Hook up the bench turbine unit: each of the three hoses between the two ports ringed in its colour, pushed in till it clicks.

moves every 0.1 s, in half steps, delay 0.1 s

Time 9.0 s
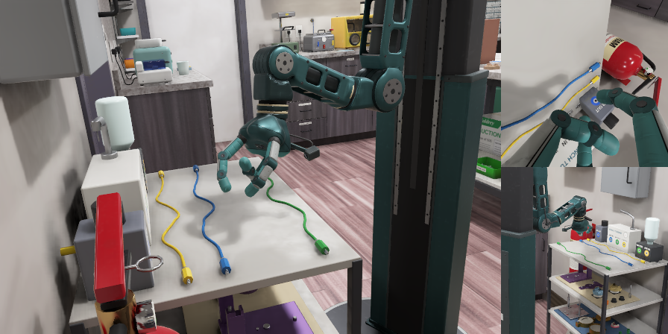C519 R490566410459562433467422447040t500530606i524514652m476514652e564536468

R504496508498502500500
hold
hold
hold
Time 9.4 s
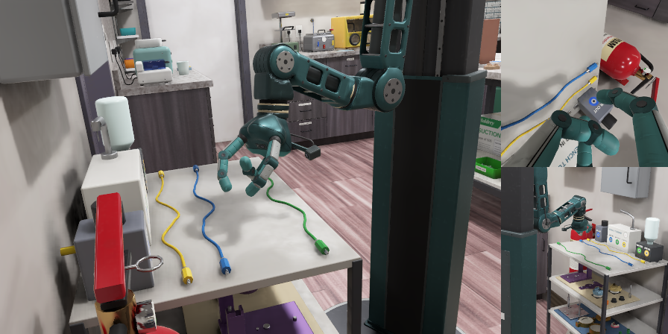C519 R490565410459561433467421448040t500530606i524514652m476514652e564536468

hold
hold
hold
hold
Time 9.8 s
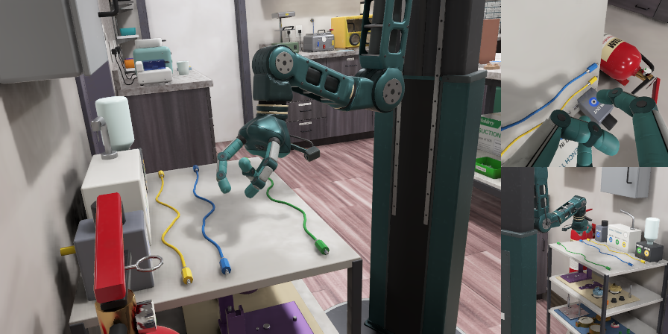C519 R490565410459562433467421448040t500530606i524514652m476514652e564536468

hold
R491502520500512500500 B500500500
R484502543500528500500
R477502571500544500500
